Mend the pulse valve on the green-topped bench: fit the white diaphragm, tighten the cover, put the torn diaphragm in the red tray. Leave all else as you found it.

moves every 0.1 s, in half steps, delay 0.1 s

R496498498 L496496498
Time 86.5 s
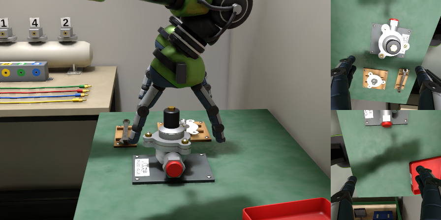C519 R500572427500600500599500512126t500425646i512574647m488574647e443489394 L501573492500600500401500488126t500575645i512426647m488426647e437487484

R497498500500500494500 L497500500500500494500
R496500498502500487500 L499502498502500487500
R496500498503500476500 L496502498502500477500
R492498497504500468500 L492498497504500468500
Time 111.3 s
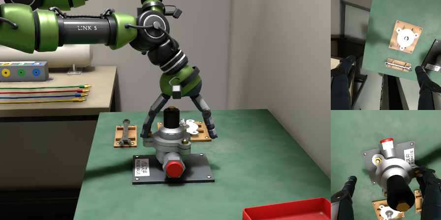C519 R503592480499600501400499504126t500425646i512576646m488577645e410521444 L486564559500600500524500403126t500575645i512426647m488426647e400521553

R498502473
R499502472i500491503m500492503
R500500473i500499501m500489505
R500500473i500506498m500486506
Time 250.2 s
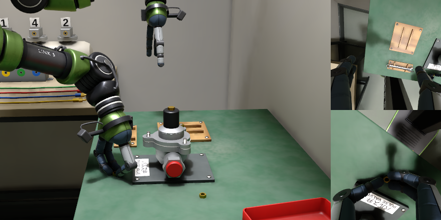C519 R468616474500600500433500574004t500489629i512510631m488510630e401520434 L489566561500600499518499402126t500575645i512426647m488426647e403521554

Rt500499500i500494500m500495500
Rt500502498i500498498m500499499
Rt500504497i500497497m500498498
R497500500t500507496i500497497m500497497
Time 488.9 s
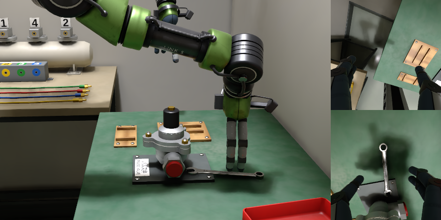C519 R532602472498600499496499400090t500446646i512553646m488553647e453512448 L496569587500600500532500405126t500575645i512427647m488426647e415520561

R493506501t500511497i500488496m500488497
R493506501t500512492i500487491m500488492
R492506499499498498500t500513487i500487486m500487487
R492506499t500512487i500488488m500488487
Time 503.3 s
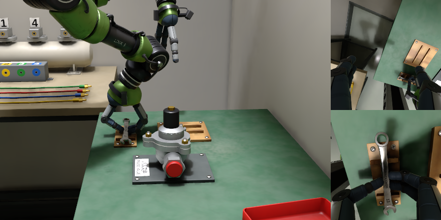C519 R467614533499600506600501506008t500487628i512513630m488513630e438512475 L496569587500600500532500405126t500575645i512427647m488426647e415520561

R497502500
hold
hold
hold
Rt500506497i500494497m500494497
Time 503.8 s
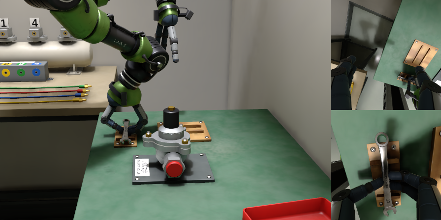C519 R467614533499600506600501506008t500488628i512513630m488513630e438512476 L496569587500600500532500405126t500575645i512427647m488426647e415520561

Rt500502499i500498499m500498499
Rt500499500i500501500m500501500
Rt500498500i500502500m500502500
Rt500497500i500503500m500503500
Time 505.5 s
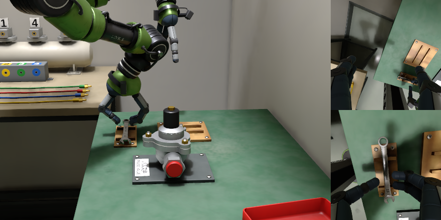C519 R467604533499600506600500506023t500479630i512520631m488520631e434515470 L496569587500600500532500405126t500575645i512427647m488426647e415520561

hold
hold
hold
R499498498
hold
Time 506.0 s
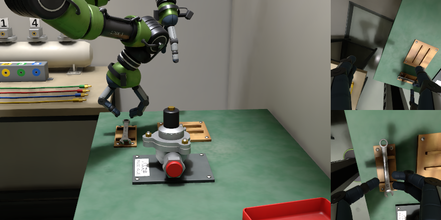C519 R467602533499600506600501506023t500479630i512520631m488520631e433515469 L496569587500600500532500405126t500575645i512427647m488426647e415520561

Rt500498502i500502502m500502502
Rt500486511i500514511m500514511
Rt500466517i500533517m500533517
Rt500454514i500542514m500542514
Rt500460506i500537506m500537506
hold
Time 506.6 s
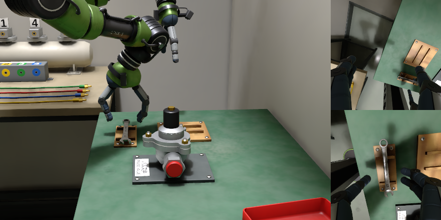C519 R467602533499600506600501506096t500442647i512554648m488554648e433515469 L496569587500600500532500405126t500575645i512427647m488426647e415520561

Rt500489498i500514498m500514498
Rt500496499i500508499
hold
Rt500509500i500490500m500490500
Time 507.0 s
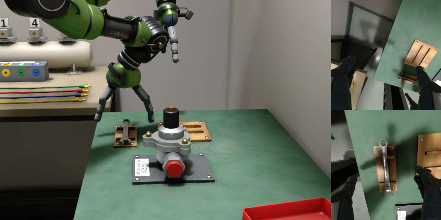C519 R467602533499600506600501506126t500425646i512573646m488573647e433515469 L496569587500600500532500405126t500575645i512427647m488426647e415520561

R499500498499500498500t500512500i500488500m500488500
Rt500511500i500489500m500488500
R498502501t500510499i500490499m500489499
Rt500511500i500489500m500489500
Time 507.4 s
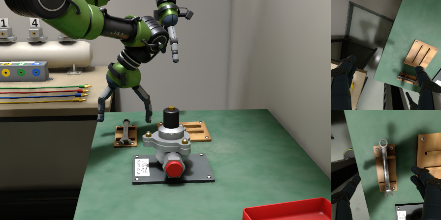C519 R467602533500600505600500506108t500436646i512562647m488560647e433515470 L496569587500600500532500405126t500575645i512427647m488426647e415520561

R498502501t500511500i500489500m500488500
R498500501497500500500t500512500i500488500m500487500
R498500501t500511500i500488500m500488500
R498500501t500511500i500488500m500488500
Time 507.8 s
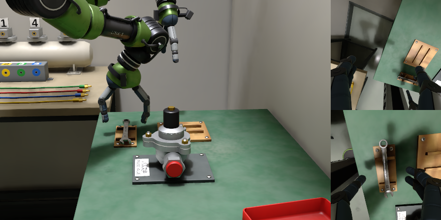C519 R467602534500600504600500506080t500450646i512548647m488546647e433515471 L496569587500600500532500405126t500575645i512427647m488426647e415520561

Rt500511500i500488500m500488500
R497502500t500512500i500488500m500488500
Rt500512500i500488500m500488500
R498502501499500498500t500512500i500488500m500488500
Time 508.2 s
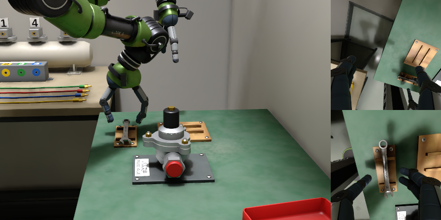C519 R467603534500600504600500506053t500463646i512534647m488533647e434515471 L496569587500600500532500405126t500575645i512427647m488426647e415520561

Rt500513500i500488500m500489500
Rt500508500i500495500m500495500
R498500501t500506500i500495500m500496500
R498502501498500501500t500503499i500497499m500497499
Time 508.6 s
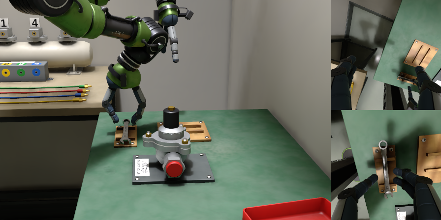C519 R467603534500600503600500506030t500476646i512523647m488522647e434514472 L496569587500600500532500405126t500575645i512427647m488426647e415520561

Rt500508497i500493498m500493498
R498502501497498500500t500503499i500498499m500498499
Rt500507498i500496499m500496499
Rt500497501i500502501m500502501
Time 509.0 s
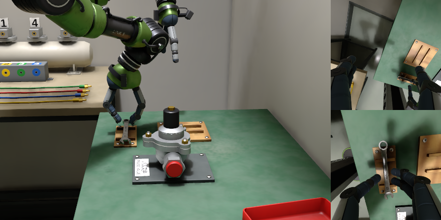C519 R467603535500600502600500507020t500481644i512519645m488518645e435514473 L496569587500600500532500405126t500575645i512427647m488426647e415520561

R497500500i500501501
hold
R498502501t500498501
R500502500499500498500
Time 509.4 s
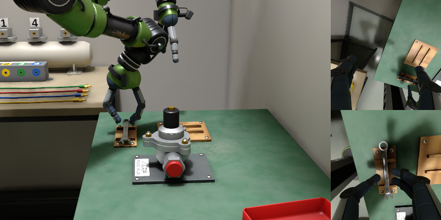C519 R467604535500600501600500507023t500479645i512520646m488519646e435514474 L496569587500600500532500405126t500575645i512427647m488426647e415520561

R498502501497500500500
hold
R498500501
hold
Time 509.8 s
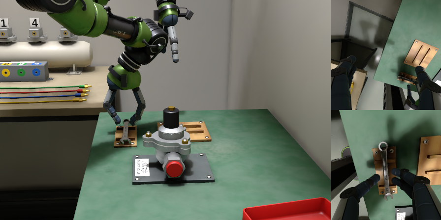C519 R467604536500600500600500507024t500478645i512520646m488519646e436513475 L496569587500600500532500405126t500575645i512427647m488426647e415520561

hold
hold
R497514500
R497526503
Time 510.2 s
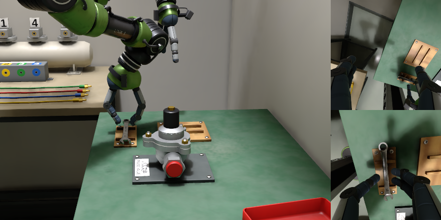C519 R467605536500600500600500507024t500478645i512520646m488519646e436513475 L496569587500600500532500405126t500575645i512427647m488426647e415520561

R497530503
R497524500
R499518498
R499514498
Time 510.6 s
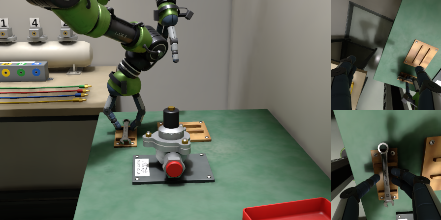C519 R467609536500600500600500507024t500478645i512520646m488519646e438511478 L496569587500600500532500405126t500575645i512427647m488426647e415520561

hold
R497504497
hold
hold
hold
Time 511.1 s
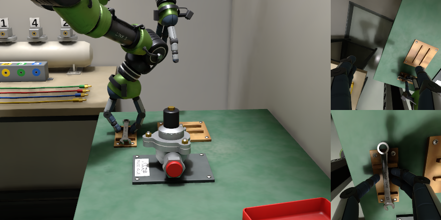C519 R467611536500600500600500507024t500478645i512520646m488519646e439510479 L496569587500600500532500405126t500575645i512427647m488426647e415520561

Rt500505500i500495500m500496500
hold
Rt500505500m500496500
Rt500505500i500495500m500496500
Rt500505500i500495500m500496500
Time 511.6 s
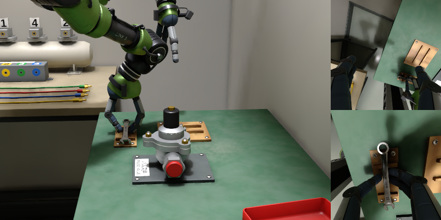C519 R467611536500600500600500507014t500484645i512515646m488515646e439510479 L496569587500600500532500405126t500575645i512427647m488426647e415520561

Rt500505500m500496500
Rt500500499i500500499m500496500
Rt500506497i500496498m500496498
Rt500515492i500488495m500489495
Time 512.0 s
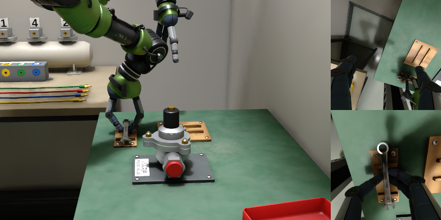C519 R467611536500600500600500507010t500485645i512513646m488513647e439510479 L496569587500600500532500405126t500575645i512427647m488426647e415520561

Rt500524488i500482492m500484492
Rt500525486i500479490m500481491
Rt500525486i500479490m500480490
Rt500524487
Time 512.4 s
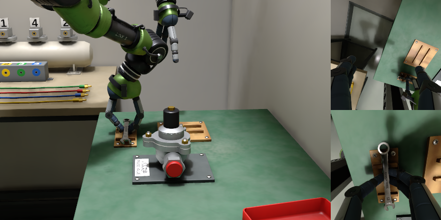C519 R467611536500600500600500507007t500489644i512513646m488512646e439510479 L496569587500600500532500405126t500575645i512427647m488426647e415520561

Ri500478490
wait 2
R499494498
R499492498
R499484498
R497476497
